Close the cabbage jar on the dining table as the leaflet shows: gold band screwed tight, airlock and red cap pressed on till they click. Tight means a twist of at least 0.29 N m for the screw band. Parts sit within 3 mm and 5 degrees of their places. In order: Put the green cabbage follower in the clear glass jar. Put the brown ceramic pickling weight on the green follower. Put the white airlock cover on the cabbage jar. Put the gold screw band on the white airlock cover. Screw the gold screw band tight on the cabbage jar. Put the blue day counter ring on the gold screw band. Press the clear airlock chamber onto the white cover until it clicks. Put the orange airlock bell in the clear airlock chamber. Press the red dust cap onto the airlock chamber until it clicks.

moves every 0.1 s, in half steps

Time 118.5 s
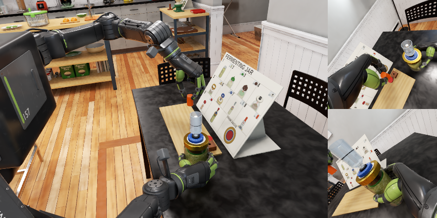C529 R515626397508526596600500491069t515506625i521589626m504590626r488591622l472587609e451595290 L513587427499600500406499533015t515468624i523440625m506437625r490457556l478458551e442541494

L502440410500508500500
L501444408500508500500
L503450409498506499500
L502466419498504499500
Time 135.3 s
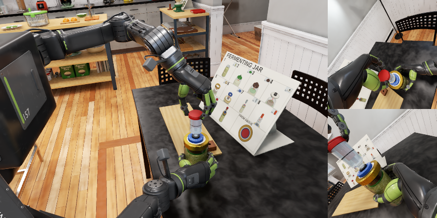C529 R515626397508526596600500491069t515506625i521589626m504590626r488591622l472587609e451596290 L515587397501600500408501539033t515479624i524432625m506430625r490457556l478458551e458540475

L497512500
L497516500
L497518500
L497520500t502475493i498511497m500512496
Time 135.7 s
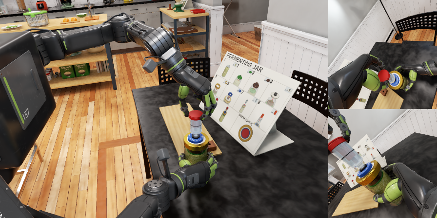C529 R515626397508526596600500491069t515506625i521589626m504590626r488591622l472587609e451596290 L515587397501600500408501539033t515479624i524433625m506430625r490457556l478458551e458540475

Lt502474493
L496516502i498511497
L496508502t502472492i498512497m500513496
L496502502
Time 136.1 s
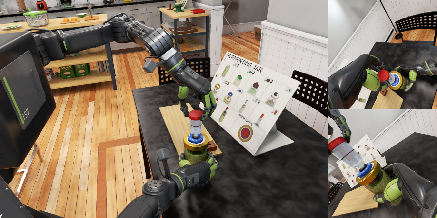C529 R515626397508526596600500491069t515506625i521589626m504590626r488591622l472587609e451596290 L515588397501600500408501539033t515479624i524433625m506430625r490457556l478458551e458541475

L496496502
L496492502
L497492500t501474493i498512497
L497490500t501475493i498511497m500513496
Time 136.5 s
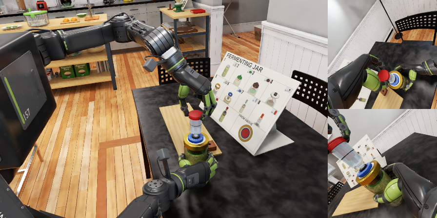C529 R515626397508526596600500491069t515506625i521589626m504590626r488591622l472587609e451596289 L515587397500600500408500539033t515479624i524432625m506430625r490457556l478458551e458540475

Lt501477494m500512496
Lt501478494i498510497
Lt501479495m500511497
Lt501480495i499509498
hold
Lt500480495
L497498500t500483496i498508498m501510497
hold
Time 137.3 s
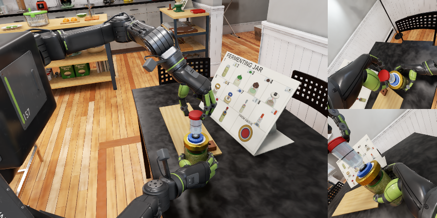C529 R515626397508526596600500491069t515506625i521589626m504590626r488591622l472587609e451595289 L515587397501600500408501539034t515479624i523432626m507429626r490457556l478458551e458540475

hold
hold
L497498500500500500500
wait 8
R498498499500498500500t500515499i500492500m500495499r500498500 L497494500500498500500t500490498i500505499m500506498
Rt500501500i500499500m500499500r500499500 L497492500t500499500i500501500m500501500
R498498499500498500500t500498500i500502500m500502500r500502500l500502500 L497492500500496500500t500502500i500498500m500498500
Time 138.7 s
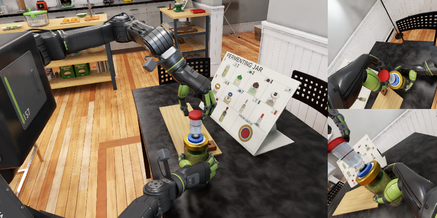C529 R516626397508526596600500492071t515504624i521590626m504590625r488591622l472587609e451596289 L515587397501600500407501538035t515480625i524431626m507429626r490457556l478458551e458540475

Rt500497500i500504500m500504500r500505500l500504499 L497492500t500504500i499496500m500496500
R497496497t500491500i500509500m500510500r500510500l500511496 L497482500500502500500t500508500i499489500m500491500r500501502l500501501
R497494495t500487499i500510500m500511500r500509500l500513495 L497472500500506500500t500512499i500485499m500488499r500502504l500502504
R497492485t500491499i500505500r500506500 L496458505t500507500i501489500r500503505l501503504
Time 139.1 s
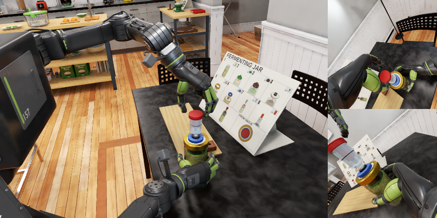C529 R515626396507526596600500493090t515494624i521600626m504600626r488600622l472598606e451595289 L514583397501600500408501538053t515488624i523420626m507419626r490458558l478459552e458539475

R496490471t500497500i500503500m500503500 L495450509i501495500m499496500r500501506l501501505
R494484448 L489452517
R493480434 L480460527i500501500r500500504l500500503
R492478425 L470470543
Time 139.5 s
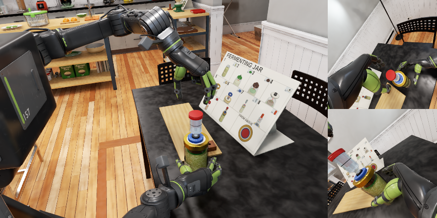C529 R515623386507526596600500493096t515491624i521601626m504603626r487602622l473601604e447592281 L512574400501600500408501539061t515491625i524415626m506415626r490459564l479461557e456535478

R491480430 L465480554l500500502
R492482447 L464486559r500500501e459494549
R495486465 L465488554
R497492482 L473490542
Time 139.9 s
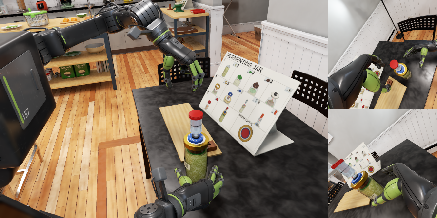C529 R513620374507526596600499493095t515491624i521600626m504603626r487602622l473601604e440590272 L505571412501600500408501539061t515491625i524416626m506415626r490460566l478461559e447533489

L480494530502500501500
R500498500 L489496517
L496496505
hold
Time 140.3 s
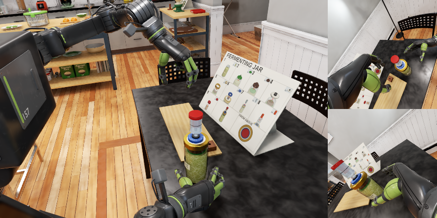C529 R513620373507526596600500493095t515491624i521600626m504603626r487602622l473601604e439590272 L502570416501600500408500539061t515491625i524416626m506415626r490460566l478461559e444534492

hold
B501500500
L497498500 B507500500
B519500500
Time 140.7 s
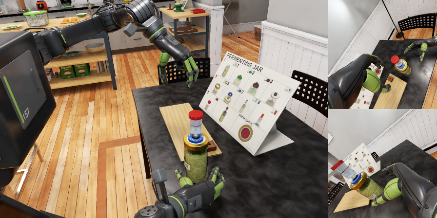C529 R514619373507526596600499493095t515491624i521600626m504603626r487602622l473601604e440590272 L503570416501600500408501539061t515491625i524416626m506415626r490460566l478461559e445534492

B531500500
B542500500
B548500500
B551500500
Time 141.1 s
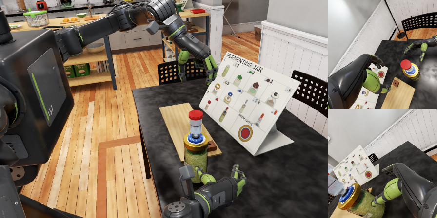C529 R531620375507526596600500493095t515491624i521600626m504603626r487602622l473601604e457590274 L520570418501600500408500539061t515491625i524416626m506415626r490460566l478461559e462534493

B548500499
B543500499
B533500500
B521500500
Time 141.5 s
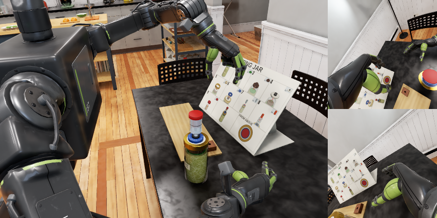C529 R550620376507526596600500493095t515491624i521600626m504603626r487602622l473601604e475590275 L539570419500600500408500539061t515491625i524416626m506415626r490460566l478461559e480534495

hold
hold
hold
hold
